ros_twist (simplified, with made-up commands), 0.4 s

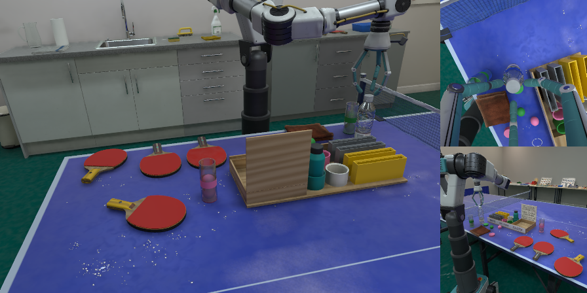R 510 127 219, 0 0 -100, 35 -94 0, 46, tips 0 -29 199, 26 15 199, -26 14 199. Base. Camera 1212 -918 576, -78 45 -44, 52 85 -4

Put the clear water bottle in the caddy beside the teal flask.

twist: {linear: {x: 0.001, y: 0.002, z: -0.047}, angular: {x: 0.00, y: 0.00, z: 0.00}}
gripper: {position: 0.046}
thumb: {thumb_x: 0.000, thumb_y: 0.000, thumb_z: 0.000}
index: {index_x: -0.003, index_y: -0.001, index_z: 0.000}
middle: {middle_x: 0.000, middle_y: 0.000, middle_z: 0.000}
cmd_vel: {linear: {x: 0.000, y: 0.000}, angular: {z: 0.000}}
